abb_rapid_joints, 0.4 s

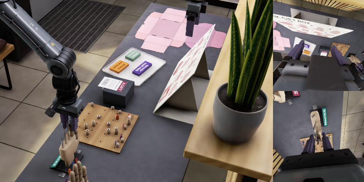R joints -25 90 -17 97 -48 -5 5, 273 -571 174, 0 1 -100, -100 0 0, 27. L joints 44 -20 -25 66 10 -114 22, 575 -54 376, 0 0 -100, 0 -100 0, 94. Torso joints 632. Base. Camera 822 -1440 1163, -25 73 -63, 94 35 3
T_ROB_R: MoveAbsJ [-25.3,89.7,-16.9,97.3,-47.9,-4.8,5.3], vmax, fine, tool0;
T_ROB_R: g_MoveTo 27.2;
T_ROB_L: MoveAbsJ [44.2,-19.9,-24.8,66.1,10.0,-113.9,22.0], vmax, fine, tool0;
T_ROB_L: g_MoveTo 94.0;
Set_torso [631.6];
Set_base [0.0,0.0,0.0];

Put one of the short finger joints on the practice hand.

T_ROB_R: MoveAbsJ [-24.5,100.8,-23.7,103.1,-40.5,0.3,13.1], vmax, fine, tool0;
Set_base [0.0,0.1,0.0];
